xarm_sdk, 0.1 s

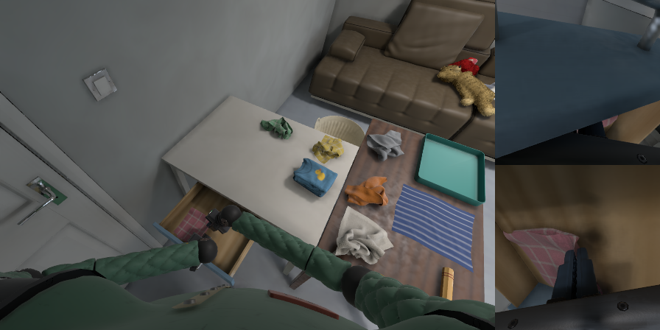R 501 228 676, 8 55 -83, -43 -73 -53, 2. L 423 267 675, 40 39 -83, 34 78 53, 4. Base. Head 6 53. Camera 132 11 1688, 59 6 -80, 10 -100 0
right.set_servo_cartesian([500.8, 227.7, 676.1, -147.5, 10.3, -23.6])
right.set_gripper_position(17)
left.set_servo_cartesian([423.5, 266.6, 674.7, 147.6, 10.4, 150.0])
left.set_gripper_position(32)
base.move(0.0, 0.0, 0.0)
head.move(5.6, 53.2)

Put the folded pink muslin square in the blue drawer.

right.set_servo_cartesian([498.5, 222.9, 679.2, -147.5, 10.3, -23.6])
right.set_gripper_position(7)
left.set_servo_cartesian([421.1, 261.7, 677.9, 147.6, 10.4, 150.0])
left.set_gripper_position(50)
base.move(-0.2, 0.1, 0.0)
